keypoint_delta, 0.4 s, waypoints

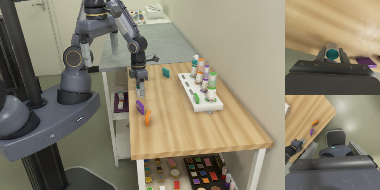R -142 254 734, 0 100 0, -59 0 -81, 110. L -39 533 1021, 0 100 0, 31 0 -95, 44. Base. Camera 564, -3 48 88, 100 5 0

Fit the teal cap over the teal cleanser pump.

L504494502498501507502501493 B500500500
